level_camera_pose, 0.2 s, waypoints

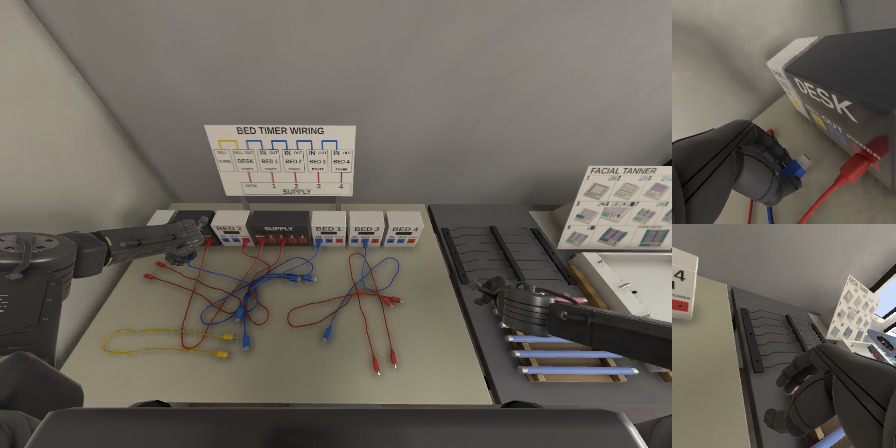R 380 572 228, -9 99 10, 71 0 71, 27, tips 13 19 104, 17 59 105, 3 59 105, -11 59 102, -23 62 91. L -493 652 401, 1 99 14, 100 0 -9, 10, tips 15 -28 104, 17 -51 105, 4 -50 105, -10 -43 102, -24 -45 92. Base. Head 0 50. Camera 705, 0 77 64, 100 0 0
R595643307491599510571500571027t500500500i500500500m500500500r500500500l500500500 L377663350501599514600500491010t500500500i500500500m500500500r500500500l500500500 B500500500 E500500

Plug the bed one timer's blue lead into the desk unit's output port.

R595643307490599510571500571028i500501500l500499500 L376664350501599514600501491000t501472487i499517493m500509496r501502499
